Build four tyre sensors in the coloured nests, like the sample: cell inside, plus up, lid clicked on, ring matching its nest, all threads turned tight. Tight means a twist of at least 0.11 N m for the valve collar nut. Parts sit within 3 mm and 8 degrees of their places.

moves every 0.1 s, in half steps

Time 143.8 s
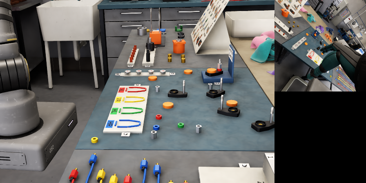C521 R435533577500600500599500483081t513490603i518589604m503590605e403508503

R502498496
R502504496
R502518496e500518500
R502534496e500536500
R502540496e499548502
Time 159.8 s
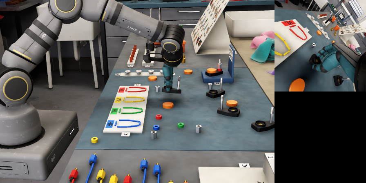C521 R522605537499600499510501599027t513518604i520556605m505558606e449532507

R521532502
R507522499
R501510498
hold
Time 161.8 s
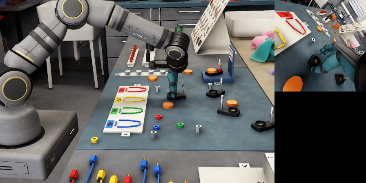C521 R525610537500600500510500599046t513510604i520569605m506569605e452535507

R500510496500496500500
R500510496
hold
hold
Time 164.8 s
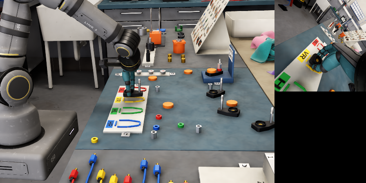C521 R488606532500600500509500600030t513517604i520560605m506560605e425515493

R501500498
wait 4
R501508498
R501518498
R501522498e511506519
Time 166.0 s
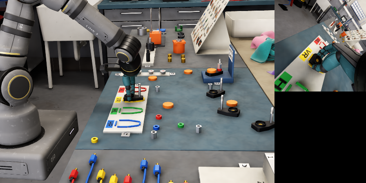C521 R488610532500600500509500600030t513517604i520560605m506560605e427516496

hold
R501502498t502521495i499490498m499490497
Rt500507499i500497499m500496499
Rt500499500i500501500m500501500
Rt500499500i500502500
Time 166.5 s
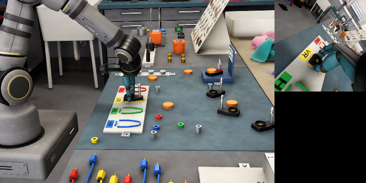C521 R488610532500600500509500600032t513515605i521560605m506560605e427516496

R501500498t500499500i500502500m500502500
Rt500499500i500503500m500503500
Rt500495499i500506500m500507500
Rt500494499i500506500m500509500
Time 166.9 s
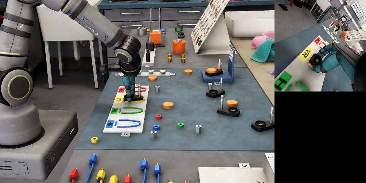C521 R488610532500600500509500600038t513513604i521564605m506563605e427516496

Rt500496500m500509500
Rt500499500m500503500
hold
Rm500498500
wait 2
R501494498
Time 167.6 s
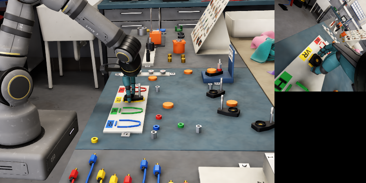C521 R488610532500600500509500600047t513509604i521568605m506569605e427516496

R501470498
R501442498
R501422498
R499420497
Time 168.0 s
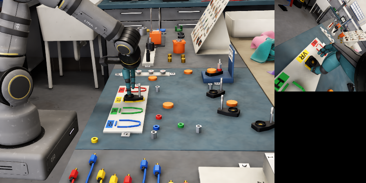C521 R488602532500600500509500600046t513509604i521568605m506569605e423514493

R499444497
R501472498
hold
hold
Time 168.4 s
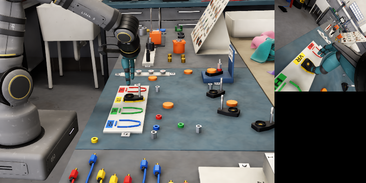C521 R488595532500600500509500600046t513509604i521568605m506569605e421513490

R501498498
hold
Rt500500501i499502501
Rt500496501i498507501m499490496
Rt500489501i496513501m499478485
Rt500483499i495516499m499472470
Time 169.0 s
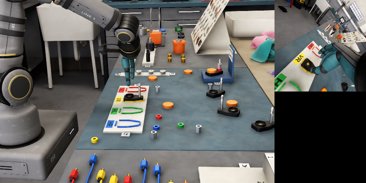C521 R488595532500600500509500600049t513505605i519576606m505558599e421513489

Rt500485498i495513497m500479468
Rt500490498i496507498m501490476
hold
Rm500498494
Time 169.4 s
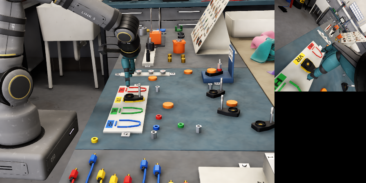C521 R488595532500600500509500600060t512490603i513587604m505537566e421513489

Rm500500496
hold
hold
R520494492501502498500t500511501i500495501
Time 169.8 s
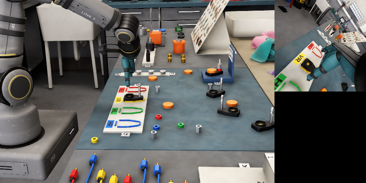C521 R488595532500600500509500600061t512490603i513588604m505537562e421513489

R543490481501506494500t500516501i500489501
R583492462500510491500t500515501i500489501
R617496448498514486500t500512500i500488500
R641500440497518483500t500506500i500495500
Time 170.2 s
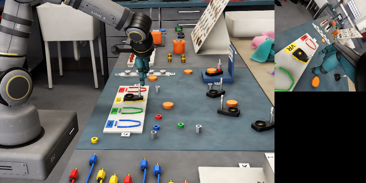C521 R503594526506600499515500599036t513507604i513574605m505537562e426515493

R651500436496520480500t500504500i500495500e585544541
R652500434496520480500t500502500
R655500433496520480500t500510500i500489500m500500498
R655500433496520480500t500499500i500499500m500499500
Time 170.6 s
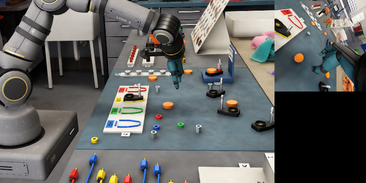C521 R530594515516599495527500596026t513513605i513567606m505537561e441524499

R655502433496520480500t501509499i501490499m500500499
R652502434494522481500t500496500i500503500m500500501
R646502438494520481500
R618506450494516484500i499505500
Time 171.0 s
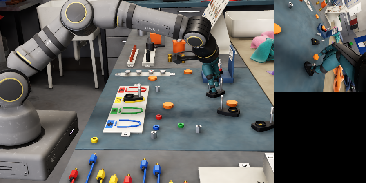C521 R555594504524596489538501593028t513511604i513568605m505537562e458538497

R584512465497512488500
R545510480
hold
R506500496
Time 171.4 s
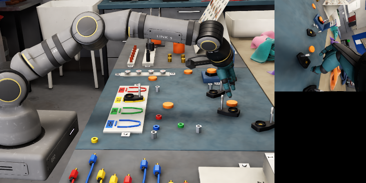C521 R564596501527595487541500591030t512510605i512569605m505537562e465547493

hold
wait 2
R500518500e502506510
R500538500
R500562500
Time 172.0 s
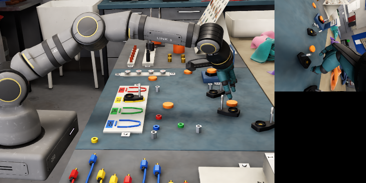C521 R564598501528595488541500591030t512510605i512569605m505537562e466547493

R499574497500498500500
R499568497
R499550497
R498528499
